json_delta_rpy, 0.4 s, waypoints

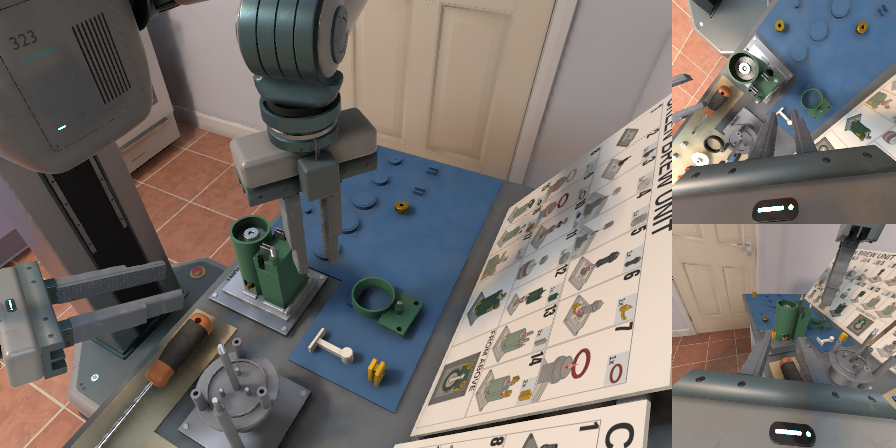R 435 -191 98, 39 86 -34, 91 -42 0, 46. L 594 -91 137, -1 0 -100, 61 80 -1, 26. Camera 808 -386 538, -38 61 -70, 87 49 -4

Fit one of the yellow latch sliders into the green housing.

{"right": {"position": {"x": -0.2, "y": 0.2, "z": 0.1}, "rotation": {"roll": 0.0, "pitch": -0.1, "yaw": 0.0}}, "left": {"position": {"x": 71.7, "y": -28.5, "z": -40.5}, "rotation": {"roll": 0.1, "pitch": -0.4, "yaw": -37.9}}}
